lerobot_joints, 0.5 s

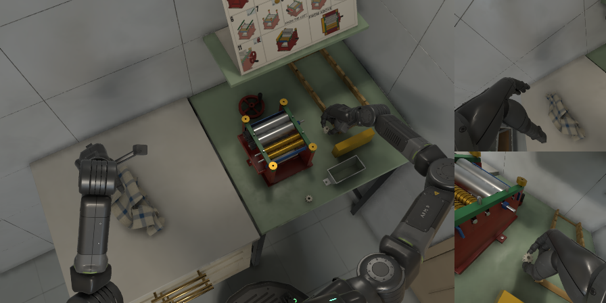R joints 65 78 -86 71 116 -35 -17, 475 -542 47, -1 22 -98, 100 -3 -2, 8, tips 15 31 124, 15 63 125, 7 45 63, -10 42 56, -22 41 51. L joints 89 22 -47 76 49 -102 36, 597 152 387, 0 0 -100, -100 0 0, 96, tips 15 12 123, 21 -106 124, 4 -106 125, -13 -107 122, -28 -104 102. Torso joints 383. Base. Camera 95 93 1329, 36 -21 -91, -56 -83 -3
{"right_j1.pos": 65.0, "right_j2.pos": 77.5, "right_j3.pos": -86.3, "right_j4.pos": 70.8, "right_j5.pos": 115.8, "right_j6.pos": -35.0, "right_j7.pos": -17.0, "right_grip.pos": 8, "right_thumb_x.pos": 15.1, "right_thumb_y.pos": 31.1, "right_thumb_z.pos": 123.8, "right_index_x.pos": 15.2, "right_index_y.pos": 63.2, "right_index_z.pos": 125.0, "right_middle_x.pos": 6.9, "right_middle_y.pos": 45.1, "right_middle_z.pos": 63.0, "right_ring_x.pos": -10.4, "right_ring_y.pos": 42.2, "right_ring_z.pos": 56.0, "right_little_x.pos": -21.7, "right_little_y.pos": 41.1, "right_little_z.pos": 51.4, "left_j1.pos": 88.8, "left_j2.pos": 21.9, "left_j3.pos": -47.3, "left_j4.pos": 75.9, "left_j5.pos": 48.7, "left_j6.pos": -102.2, "left_j7.pos": 35.7, "left_grip.pos": 100, "left_thumb_x.pos": 15.1, "left_thumb_y.pos": 12.0, "left_thumb_z.pos": 123.1, "left_index_x.pos": 21.1, "left_index_y.pos": -105.7, "left_index_z.pos": 124.2, "left_middle_x.pos": 4.0, "left_middle_y.pos": -106.2, "left_middle_z.pos": 125.3, "left_ring_x.pos": -12.5, "left_ring_y.pos": -106.9, "left_ring_z.pos": 121.5, "left_little_x.pos": -28.1, "left_little_y.pos": -104.4, "left_little_z.pos": 102.2, "t1.pos": 383.2, "forward.pos": 0.0, "left.pos": 0.0, "turn_left.pos": 0.0}

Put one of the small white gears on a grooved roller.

{"right_j1.pos": 88.3, "right_j2.pos": 72.0, "right_j3.pos": -88.6, "right_j4.pos": 91.4, "right_j5.pos": 73.0, "right_j6.pos": -69.3, "right_j7.pos": 21.1, "right_grip.pos": 0, "right_thumb_x.pos": 17.2, "right_thumb_y.pos": 54.3, "right_thumb_z.pos": 115.6, "right_index_x.pos": 19.2, "right_index_y.pos": 40.4, "right_index_z.pos": 116.3, "right_middle_x.pos": 6.9, "right_middle_y.pos": 45.2, "right_middle_z.pos": 62.9, "right_ring_x.pos": -10.6, "right_ring_y.pos": 42.4, "right_ring_z.pos": 55.6, "right_little_x.pos": -21.3, "right_little_y.pos": 41.0, "right_little_z.pos": 51.5, "left_j1.pos": 88.9, "left_j2.pos": 21.8, "left_j3.pos": -47.3, "left_j4.pos": 75.6, "left_j5.pos": 48.7, "left_j6.pos": -102.2, "left_j7.pos": 35.6, "left_grip.pos": 100, "left_thumb_x.pos": 15.0, "left_thumb_y.pos": 11.9, "left_thumb_z.pos": 123.1, "left_index_x.pos": 21.1, "left_index_y.pos": -105.6, "left_index_z.pos": 124.2, "left_middle_x.pos": 3.9, "left_middle_y.pos": -106.2, "left_middle_z.pos": 125.3, "left_ring_x.pos": -12.6, "left_ring_y.pos": -106.9, "left_ring_z.pos": 121.5, "left_little_x.pos": -28.2, "left_little_y.pos": -104.4, "left_little_z.pos": 102.2, "t1.pos": 382.2, "forward.pos": 0.0, "left.pos": -0.2, "turn_left.pos": 0.0}
